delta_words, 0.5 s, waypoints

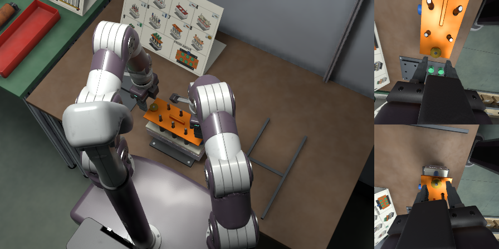R 3 1365 697, 0 100 0, -25 0 -97, 46. L -176 1361 799, 1 100 0, -51 1 -86, 44. Base. Camera 1573, -3 89 46, 100 3 0

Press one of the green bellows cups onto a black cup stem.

R right 71 up 28 near 60 ccw 21 L left 96 down 69 away 20 tipnear 1 ccw 44 B500500500
